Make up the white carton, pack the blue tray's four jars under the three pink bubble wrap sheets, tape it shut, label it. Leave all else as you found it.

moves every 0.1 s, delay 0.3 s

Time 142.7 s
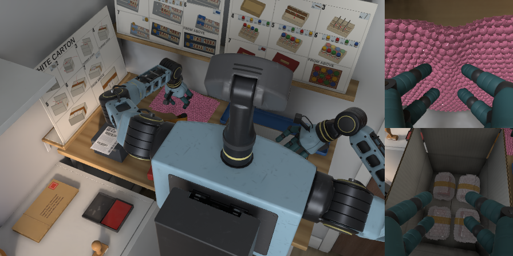C547 R565729437433572517526502596040t519472631i519528631m481528631r481472631e633721368 L484781546513596526411500545035t518522631i519471631m481481631r481519631e440711467

R528480459500494509500e494488450 Lt500495500m500505500r500495500
R531502479503502514500e476522456 Lt500495500m500505500r500495500
R535524500506511520500e461546463 Lt500495500m500505500r500495500
R537542517508518524500e453552469 Lt500495500m500505500r500495500
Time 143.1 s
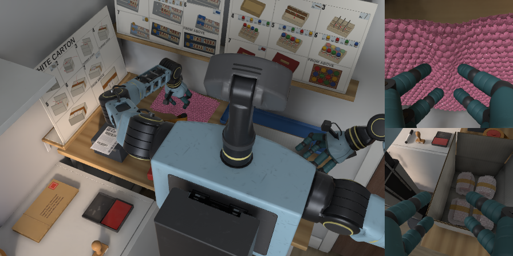C547 R576716416426567509514503599043t519470631i519529631m481529631r481471631e638708344 L484781546513596526411500545030t518517631i519471631m481487631r481513631e440711467

R534546522508519522500 Lt500495500m500505500r500495500
R526541520506516517500 Lt500495500m500505500r500495500
R516528513504511511500 Lm500506500r500495500
R507515507 Lt501500500m500506500r500494500
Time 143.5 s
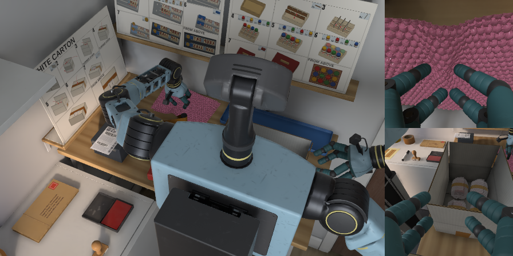C547 R587724418415547524527500596043t519470631i519530631m481530631r481470631e627720335 L484781546513596526411500545026t518513631i519470631m481492631r481508631e440712467

Lt501498499i500501500m500504498r500497498
Lt501486493i500521494m500522487r500478487
Lt500475485i500539483m500537471r500463471
Lt500471480i500547473m500544458r500456458
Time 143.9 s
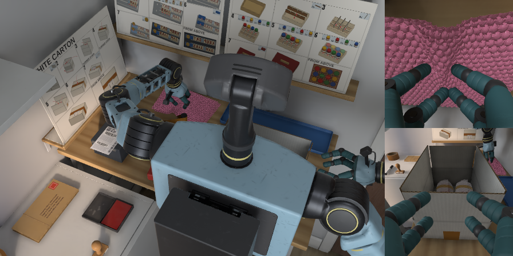C547 R592733423413534536538500592043t519470631i519530631m481530631r481470631e618729331 L484781546513596526411500545024t518510631i519471631m481493633r481506633e440711467

Lt500476483i500540476r500457459
Lt500477484
L499501499
L498497498
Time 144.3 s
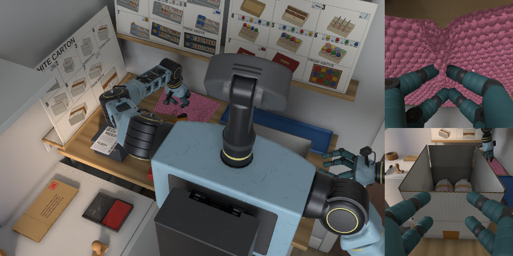C547 R592733423413534536539500592043t519470631i519530631m481530631r481470631e618729331 L484782546513596526411500545005t519502627i519481628m481495631r481504631e440712467

L498489496
L497479494
L498469492
L498461489
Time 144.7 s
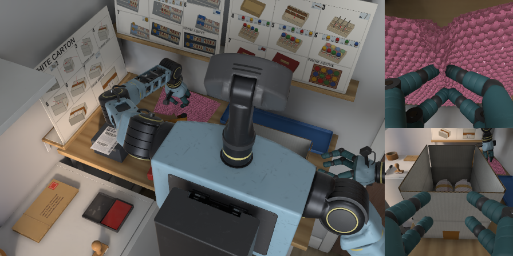C547 R592733423413534536539500592043t519470631i519530631m481530631r481470631e618729331 L484781546513596526411500545005t519502627i519481628m481495631r481504631e439711466

L500455485
L501450481
L503448475
L506447467
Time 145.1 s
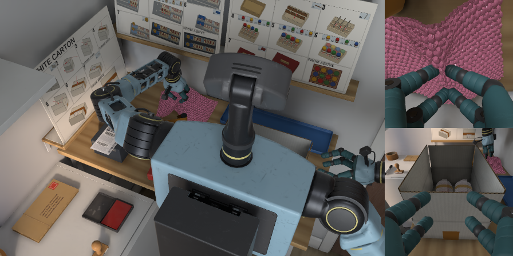C547 R592733423413534536539500592043t519470631i519530631m481530631r481470631e618729331 L483771543513595527411499545004t519502627i519482628m481495631r481504631e435708465

L508447460
L510449455
L509456457
L507467466
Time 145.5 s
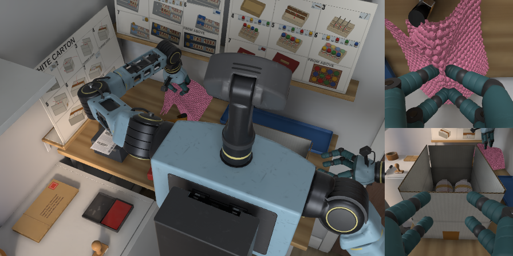C547 R592733423413534536539500592043t519470631i519530631m481530631r481470631e618729331 L485753534513595527411499545004t519502627i519482628m481495631r481504631e427702463

L505479477
L502489489
hold
hold
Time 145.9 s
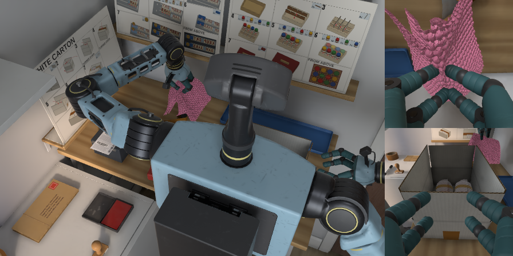C547 R592733423413534536539500592043t519470631i519530631m481530631r481470631e618729331 L488738521513595528411499545004t519502627i519482628m481495631r481504631e421696459

hold
hold
hold
hold
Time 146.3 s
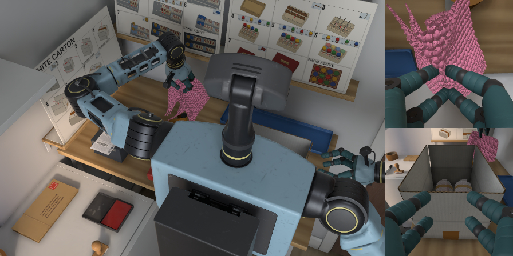C547 R592733423413535536539500592043t519470631i519530631m481530631r481470631e618729331 L488737519513596527411500545004t519502627i519482628m481495631r481504631e421695459

R499499498
hold
hold
hold
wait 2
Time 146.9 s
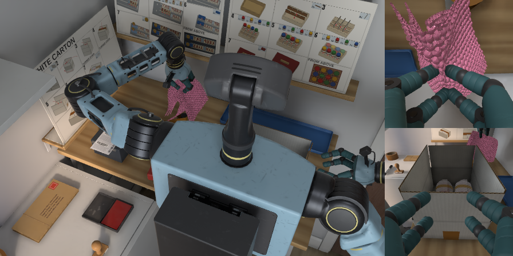C547 R592733423413535536539500592043t519470631i519530631m481530631r481470631e618729331 L488737519513596526411500545004t519502627i519482628m481495631r481504631e421695459

hold
L504490493498498499500
L510478487495495497500e504495505
L519459478491490494500
L526444470488487492500
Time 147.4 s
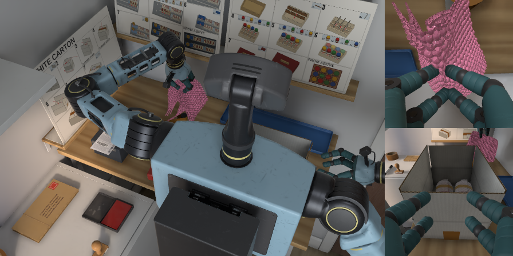C547 R592733423413535536539500592043t519470631i519530631m481530631r481470631e618729331 L488737519513596526411500545004t519502627i519482628m481495631r481504631e421695459

L531434462485486489500
L533434457483488487500
L533447452481494484500
R500499499 L531462447481502482500
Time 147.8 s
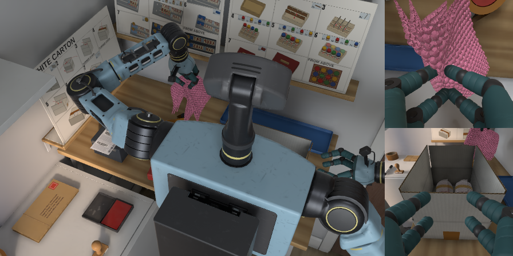C547 R592733423413535536539500592043t519470631i519530631m481530631r481470631e618729331 L494725513516597520407508536004t518502627i519481628m481495631r481504631e423693462

L530479443481509479500
L531489440483513480500i500539475r500457459
L538495439489513487500e507507504
L547498438497511498500e532505520
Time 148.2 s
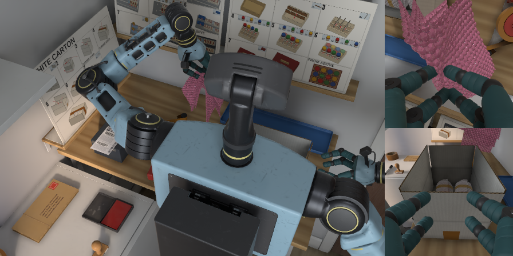C547 R592733423413534536539500592043t519470631i519530631m481530631r481470631e618729331 L506706497532595503408530523004t518501627i519481629m481495631r481504631e428692466

L559499436505507511500e567498537
L567500435512505521500e595480543
Re499501500 L570502436517503526500e609451534
L565507439519502526500e606431515
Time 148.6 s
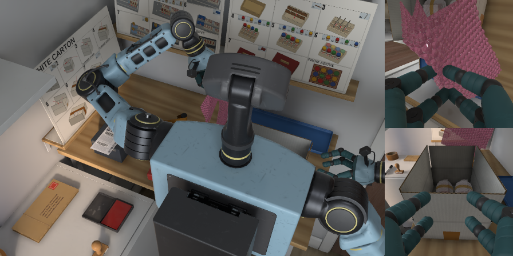C547 R592733423414535536539500592043t519470631i519530631m481530631r481470631e618729331 L518703477545588485417548530004t518500626i519480629m481495631r481504631e431694467

L551519450516501522500e585436499
L535533464511501516500e562462492
L518549481504500509500e535497495
L506560493499500504500e515520500
